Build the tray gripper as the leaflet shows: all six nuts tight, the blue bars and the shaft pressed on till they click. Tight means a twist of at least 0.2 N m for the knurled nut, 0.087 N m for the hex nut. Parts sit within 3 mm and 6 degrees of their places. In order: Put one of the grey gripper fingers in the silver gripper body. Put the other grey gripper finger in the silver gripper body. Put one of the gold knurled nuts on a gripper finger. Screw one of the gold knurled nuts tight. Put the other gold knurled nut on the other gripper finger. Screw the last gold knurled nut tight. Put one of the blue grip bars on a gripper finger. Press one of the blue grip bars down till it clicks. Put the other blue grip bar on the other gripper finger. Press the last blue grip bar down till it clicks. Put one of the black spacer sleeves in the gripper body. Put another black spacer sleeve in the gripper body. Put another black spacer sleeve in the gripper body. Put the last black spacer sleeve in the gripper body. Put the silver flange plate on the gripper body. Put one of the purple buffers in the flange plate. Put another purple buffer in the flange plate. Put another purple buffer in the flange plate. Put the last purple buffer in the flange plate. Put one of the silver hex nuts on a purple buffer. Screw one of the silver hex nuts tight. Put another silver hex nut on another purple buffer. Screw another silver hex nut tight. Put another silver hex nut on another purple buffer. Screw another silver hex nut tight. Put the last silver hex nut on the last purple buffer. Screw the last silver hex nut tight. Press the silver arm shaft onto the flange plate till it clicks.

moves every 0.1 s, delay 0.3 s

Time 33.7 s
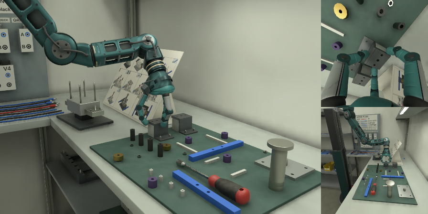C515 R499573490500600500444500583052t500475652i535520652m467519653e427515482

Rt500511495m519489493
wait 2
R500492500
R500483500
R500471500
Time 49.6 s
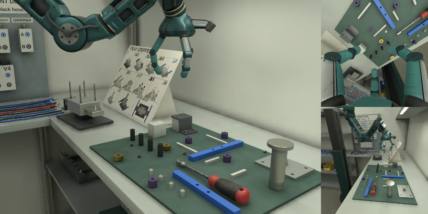C515 R512528472499600500440499420078t500453653i541524653m459524652e445503462

R509509550500491499500
R506525536500493500500
R504538521
R501546507
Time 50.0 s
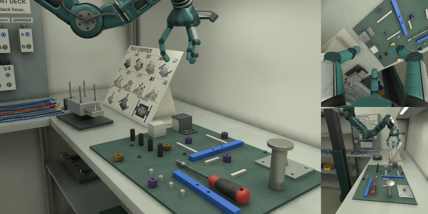C515 R518523494500600500451500413078t500453653i541524653m459524652e451495473

R500547501501499499500
R500548499
R500545499500500499500
R499539500
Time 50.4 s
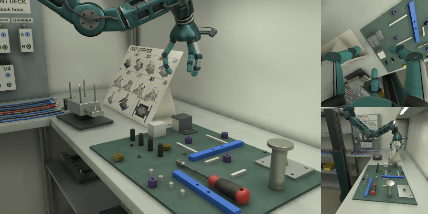C515 R520537505499600499457499410078t500453653i541524653m459524652e450496478

R500528501
R500515500
hold
hold
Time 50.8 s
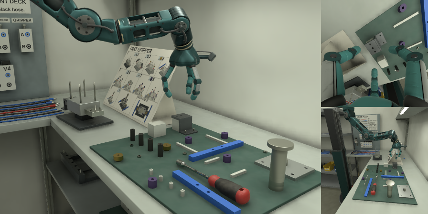C515 R520555505500600499457499410078t500453653i541524653m459524652e447499478

R500500500
hold
hold
R499509500
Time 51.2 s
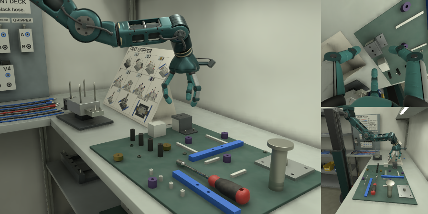C515 R520559505500600500457500410078t500453653i541524653m459524652e447499478

R499519500
R498527499
R499527500
R500522500
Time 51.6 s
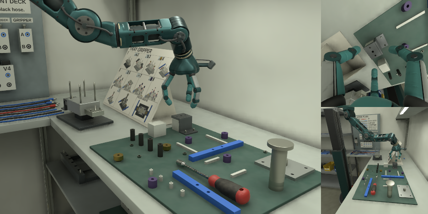C515 R520562505500600500457500410078t500453653i541524653m459524652e447499478

R501515500
R500508500
hold
hold
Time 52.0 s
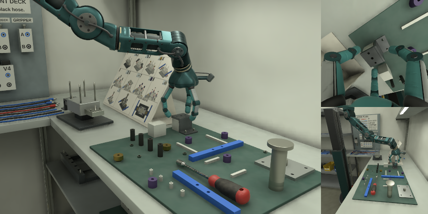C515 R520572505500600499457499410078t500453653i541524653m459524652e449497478

hold
Rt500505500i496497500m504498500
hold
Rt500505500i496497500m504498500
Rt500505500i496497500m504498500
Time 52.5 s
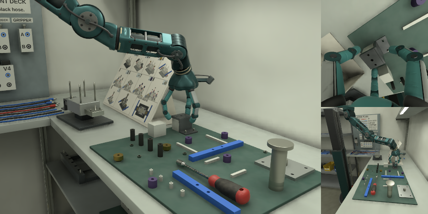C515 R519573505500600500457500410078t500453653i541524653m459524652e449497478

Rt500505500i495497500m504498500
Rt500505500m504498500
Rt500505500i495497500m504498500
Rt500500499i495497500m500500501
